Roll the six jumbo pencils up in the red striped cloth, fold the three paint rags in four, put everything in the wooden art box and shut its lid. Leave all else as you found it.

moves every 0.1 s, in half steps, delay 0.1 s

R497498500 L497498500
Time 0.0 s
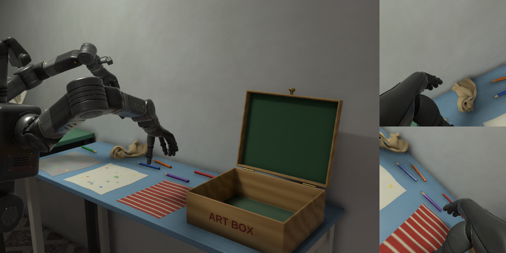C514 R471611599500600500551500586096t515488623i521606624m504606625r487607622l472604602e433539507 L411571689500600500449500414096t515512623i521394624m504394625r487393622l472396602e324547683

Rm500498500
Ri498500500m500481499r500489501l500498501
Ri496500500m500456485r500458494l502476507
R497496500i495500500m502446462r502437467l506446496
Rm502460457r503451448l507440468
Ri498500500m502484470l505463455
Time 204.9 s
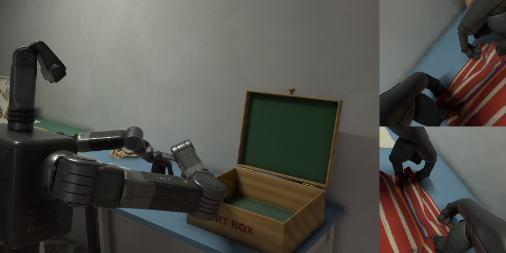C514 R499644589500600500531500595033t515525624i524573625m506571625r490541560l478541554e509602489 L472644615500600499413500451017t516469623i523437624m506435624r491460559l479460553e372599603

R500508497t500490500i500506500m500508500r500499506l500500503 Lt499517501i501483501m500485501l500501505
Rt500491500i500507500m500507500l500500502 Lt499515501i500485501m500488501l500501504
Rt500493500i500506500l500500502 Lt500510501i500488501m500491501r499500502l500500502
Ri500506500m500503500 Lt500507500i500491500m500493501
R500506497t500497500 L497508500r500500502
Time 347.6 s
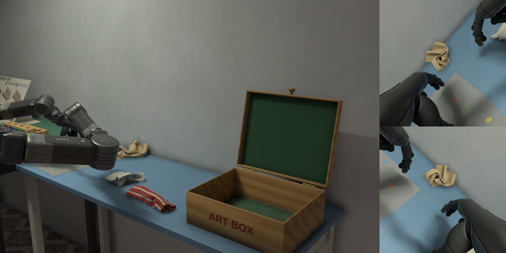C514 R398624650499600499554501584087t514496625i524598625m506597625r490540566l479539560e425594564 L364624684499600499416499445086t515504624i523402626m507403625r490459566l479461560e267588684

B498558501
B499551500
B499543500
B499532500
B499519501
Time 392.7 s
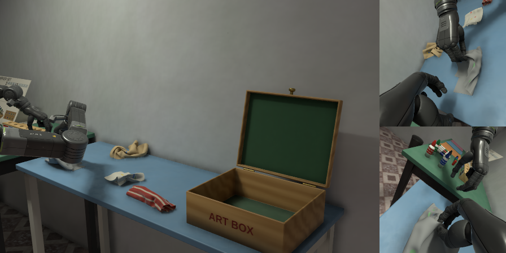C514 R355625679495600504425493565000t518547621i523559625m506557624r490543556l478542551e395598591 L322617703500600500400500490043t515482624i524424625m506424626r490460566l479461559e220560701

R507474492502500503500
R508476491504500505500
R510476490505500506500
R513478487504500505500
R513480487505500504500e511494484
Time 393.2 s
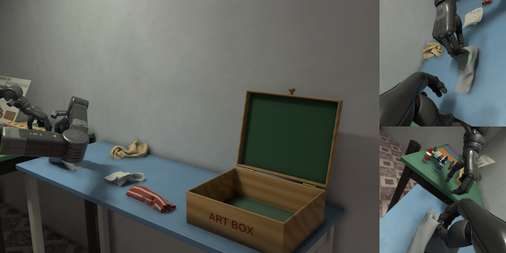C514 R357620678491599507425489565000t518547621i523559625m506557624r490543556l478542551e396597589 L322617703500600500400500490043t515482624i524424625m506424626r490460566l479461559e220560701

R515480486505500504500
R518482484505502506500
R516482482505500506500
R518484481504500505500
R516484485504500505500
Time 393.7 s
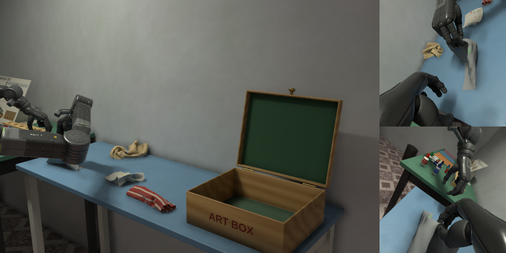C514 R361616675487599511426483565000t518547621i523559625m506557624r490543556l478542551e398596584 L322617703500600500400500490043t515482624i524424625m506424626r490460566l479461559e220561701

R515486486504500505500
R511490489
R508492491501500502500
hold
hold
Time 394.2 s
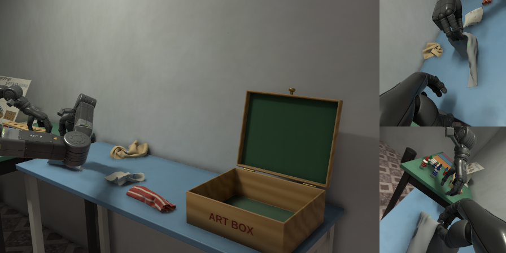C514 R364613672484598513426480565000t518547621i523559625m506557624r490543556l478542551e400597581 L322617703500600500400500490043t515482624i524424625m506424626r490460566l479461559e220561701

hold
hold
hold
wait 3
R499490498
R500480500
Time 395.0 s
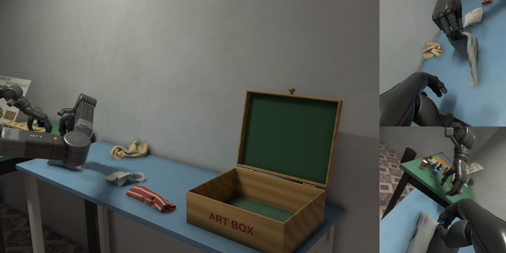C514 R364613672484598513426480565000t518547621i523559625m506557624r490543556l478542551e400597581 L322617703500600500400500490043t515482624i524424625m506424626r490460566l479461559e220561701

R500468500
R501460502
R501456502
R501456502
R498456501
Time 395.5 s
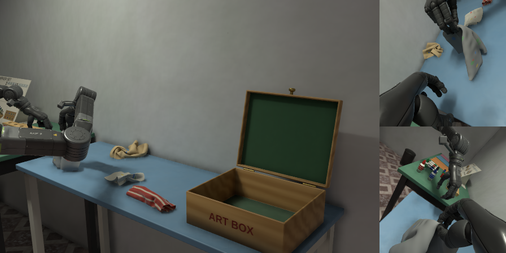C514 R364605673484598513426480565000t518547621i523559625m506557624r490543556l478542551e400593583 L322617703500600500400500490043t515482624i524424625m506424626r490460566l479461559e220561701

R500456503
R501458502
R501456502503500500500e499472508
R500456500
R500456500
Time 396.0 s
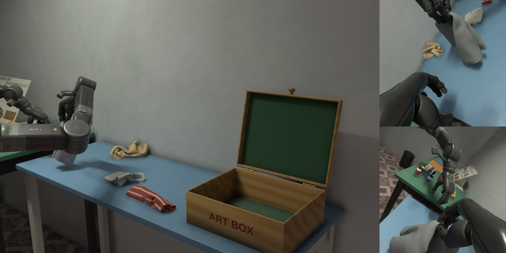C514 R365595674484598514426479564000t518547621i523559625m506557624r490543556l478542551e399587586 L322617703500600500400500490043t515482624i524424625m506424626r490460566l479461559e220560701

R500456500
R500454503
R501456502
R501456502
R501456502
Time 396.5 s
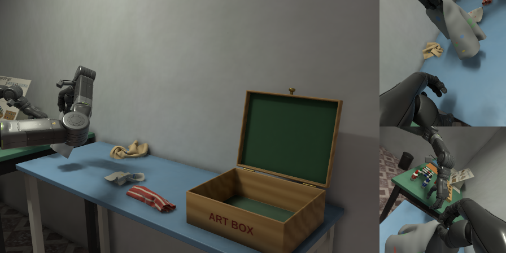C514 R365584675484598514426479564000t518547621i523559625m506557624r490543556l478542551e399581588 L322617703500600500400500490043t515482624i524424625m506424626r490460566l479461559e220560701

R500456503
R501460502
R500466500
R499472498
R499480498
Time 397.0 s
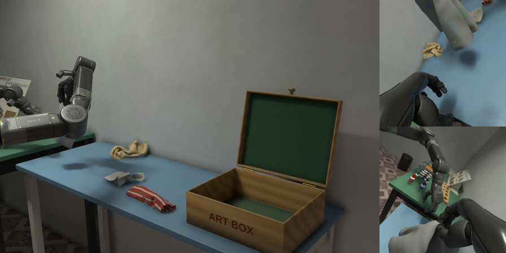C514 R365574676484598514426479564000t518547621i523559625m506557624r490543556l478542551e397574592 L322617703500600500400500490043t515482624i524424625m506424626r490460566l479461559e220560701

R502488499
hold
R500498497
hold
hold
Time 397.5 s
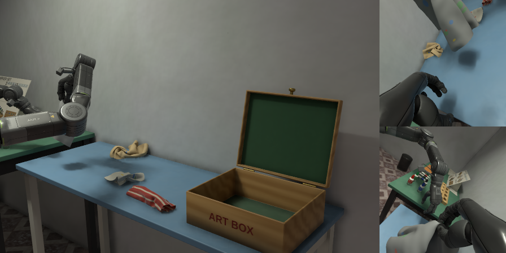C514 R365573676484598514426479564000t518547621i523559625m506557624r490543556l478542551e397574592 L322617703500600500400500490043t515482624i524424625m506424626r490460566l479461559e220560701

hold
hold
B500497500
B500486500
B499471500
